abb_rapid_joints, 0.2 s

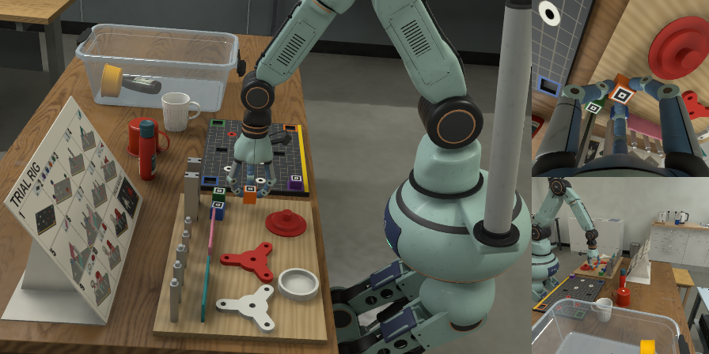R joints 1 20 121 1 29 -94, 383 -3 68, 0 1 -100, -4 100 1, 27, tips 0 -18 146, 20 11 146, -21 11 146. Torso joints 204. Base. Camera 416 1236 862, -5 -85 -52, -100 0 8
MoveAbsJ [0.7,19.7,121.0,1.1,29.1,-93.9], vmax, fine, tool0;
g_MoveTo 26.7;
Set_thumb [0.0,-17.6,145.6];
Set_index [20.1,11.1,146.2];
Set_middle [-20.8,11.1,145.7];
Set_torso [204.1];
Set_base [0.0,0.0,0.0];

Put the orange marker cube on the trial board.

MoveAbsJ [8.0,18.4,122.7,3.5,28.8,-102.7], vmax, fine, tool0;
g_MoveTo 11.8;
Set_thumb [0.0,-9.4,142.2];
Set_index [5.4,4.7,140.1];
Set_middle [-7.1,4.6,140.0];
Set_base [-0.1,-0.2,0.0];
